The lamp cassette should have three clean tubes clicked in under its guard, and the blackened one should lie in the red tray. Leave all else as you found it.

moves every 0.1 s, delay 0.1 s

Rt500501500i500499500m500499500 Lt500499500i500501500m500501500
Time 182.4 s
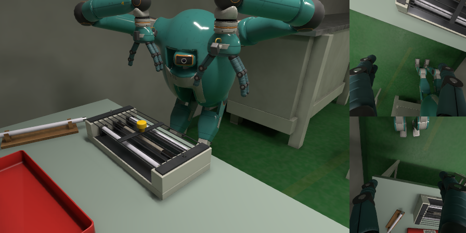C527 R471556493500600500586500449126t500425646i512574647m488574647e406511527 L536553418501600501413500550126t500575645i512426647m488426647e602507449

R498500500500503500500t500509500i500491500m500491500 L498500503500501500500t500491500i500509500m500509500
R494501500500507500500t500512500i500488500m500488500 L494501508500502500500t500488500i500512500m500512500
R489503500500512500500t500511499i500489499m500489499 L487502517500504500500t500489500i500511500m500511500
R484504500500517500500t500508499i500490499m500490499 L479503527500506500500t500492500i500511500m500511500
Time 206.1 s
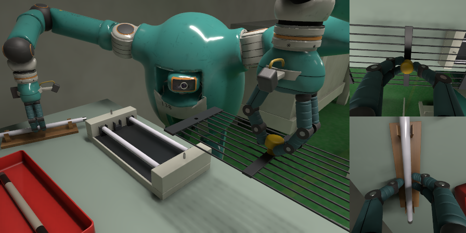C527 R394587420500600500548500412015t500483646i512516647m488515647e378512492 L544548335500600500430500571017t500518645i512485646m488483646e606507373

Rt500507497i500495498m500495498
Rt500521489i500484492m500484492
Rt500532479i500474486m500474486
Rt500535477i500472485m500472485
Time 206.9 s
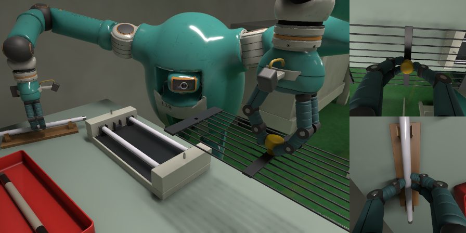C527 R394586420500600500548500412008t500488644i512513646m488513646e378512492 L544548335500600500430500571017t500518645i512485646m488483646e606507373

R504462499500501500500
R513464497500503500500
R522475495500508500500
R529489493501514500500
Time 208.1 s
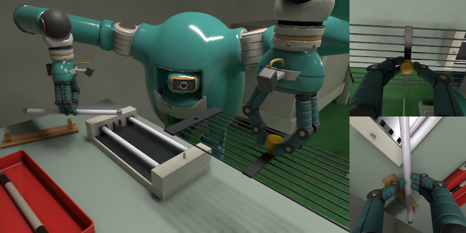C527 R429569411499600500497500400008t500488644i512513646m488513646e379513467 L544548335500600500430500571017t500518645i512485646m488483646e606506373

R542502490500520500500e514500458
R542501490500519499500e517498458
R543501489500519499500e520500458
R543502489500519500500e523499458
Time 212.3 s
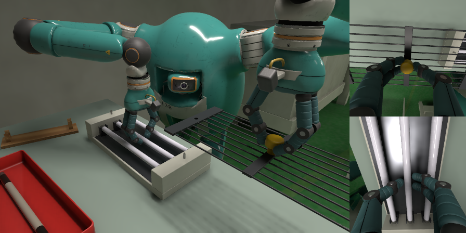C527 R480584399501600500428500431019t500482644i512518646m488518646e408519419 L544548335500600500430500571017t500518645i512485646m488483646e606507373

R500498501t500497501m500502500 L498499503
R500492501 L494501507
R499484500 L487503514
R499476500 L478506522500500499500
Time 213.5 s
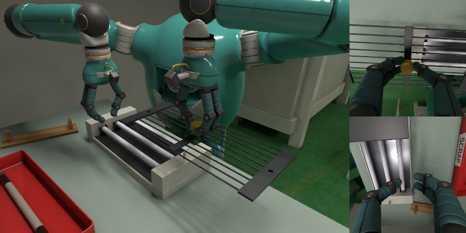C527 R454566396501600500428501431025t500479645i512521646m488520646e393511436 L513558366502600499430502571017t500518645i512485646m488483646e588506365

R449499495e482499533 L464510537
R449499495e486500529 L463510538
R451499495e489501525 L464510538500500499500
R457500495e492501520 L464511537
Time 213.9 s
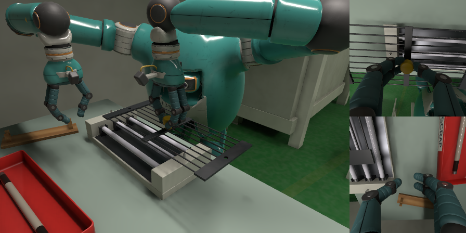C527 R432565394501600500428501431025t500479645i512521646m488520646e385512450 L497563382502600499430502571017t500518645i512485646m488483646e570506362

R467499496 L466509535
R477499498 L468508533500500500500
R488499499 L475506526e466498508
R496500500500500501500 L484504517e478498506
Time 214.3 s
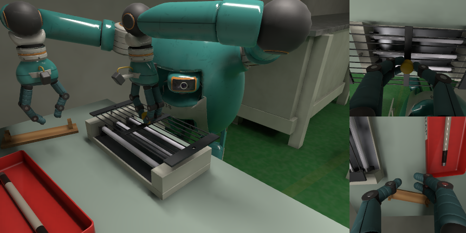C527 R419565392501600500428501431025t500479645i512521646m488520646e382512457 L483567396503600499430503571017t500518645i512485646m488483646e550507363

L492502509e489499504
hold
hold
R500500500
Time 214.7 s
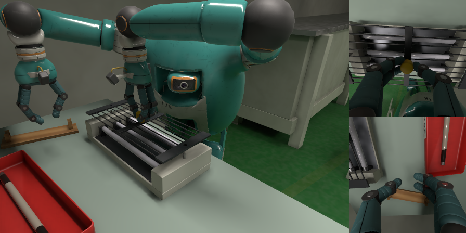C527 R419565392500600500428500431025t500479645i512521646m488520646e382512457 L479568400503600499430503571017t500518645i512485646m488483646e543507365

hold
hold
L500502500500500501500
L500507500500500503500
L500511499
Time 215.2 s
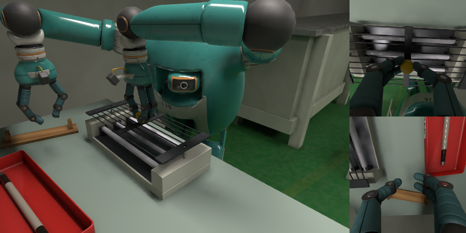C527 R419565392500600500428500431025t500479645i512521646m488520646e382512457 L479569399502600499430502571017t500518645i512485646m488483646e544507365

L501512499
L500511500
L500510501
L500506500
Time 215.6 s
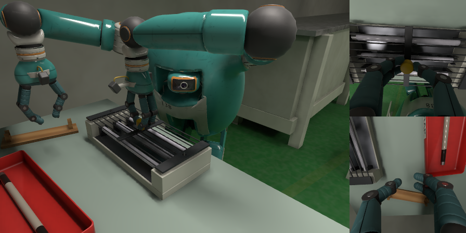C527 R419565392500600500428500431025t500479645i512521646m488520646e382512457 L479574399500600499430501571017t500518645i512485646m488483646e544510364

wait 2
L500501500t500484493i500512495m500517493
Lt500494498i500504499m500506498
Lt500501500i500499500m500499500
Lt500502500i500498500m500498500
Lt500503500i500497500m500497500
Lt500504500i500496500m500496500
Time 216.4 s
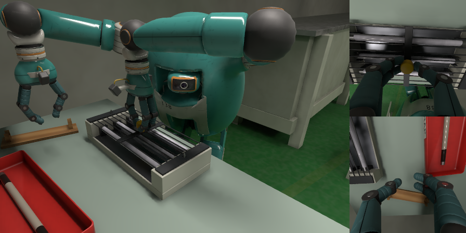C527 R419565392500600500428500431025t500479645i512521646m488520646e382512457 L479575399500600499430501571021t500520645i512484646m488481647e544511364

Lt500509500i500488500m500491500
Lt500507500i500490500m500493500
hold
hold
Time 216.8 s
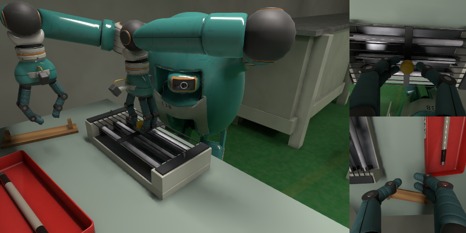C527 R419565392500600500428500431025t500479645i512521646m488520646e382512457 L480575399500600499430501571037t500528645i512475646m488473647e544511364

L500498500
L500494500
L500487500
L501476499
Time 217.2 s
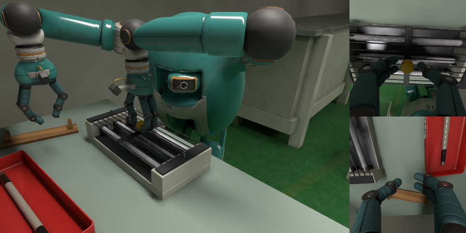C527 R419565392500600500428500431025t500479645i512521646m488520646e382512457 L479574399500600499430501571040t500529645i512472646m488472647e544511364

L503466497
L507463493
L511466490
L510475491
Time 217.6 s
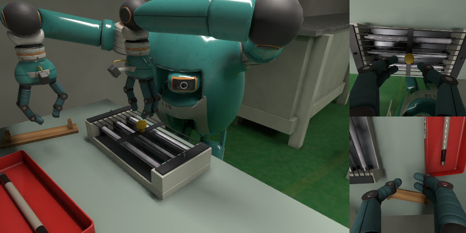C527 R419565392500600500428500431025t500479645i512521646m488520646e382512457 L481562398500600499430501571040t500529645i512472646m488472647e547504365

L506485494e508490502
L502493497
hold
hold
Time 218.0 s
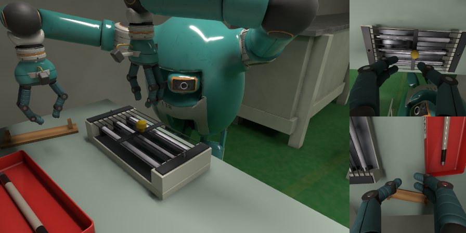C527 R419565392500600500428500431025t500479645i512521646m488520646e382512457 L484554395500600499430501571040t500529645i512472646m488472647e552500365

hold
hold
hold
hold
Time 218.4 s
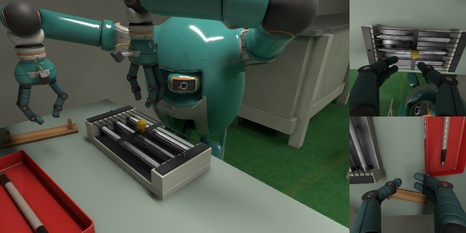C527 R419565392500600500428500431025t500479645i512521646m488520646e382512457 L484554395500600499430501571040t500529645i512472646m488472647e552500365

hold
hold
hold
hold
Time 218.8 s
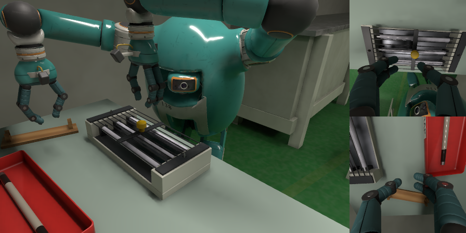C527 R419565392500600500428500431025t500479645i512521646m488520646e382512457 L484554395500600499430501571040t500529645i512472646m488472647e552500365

done
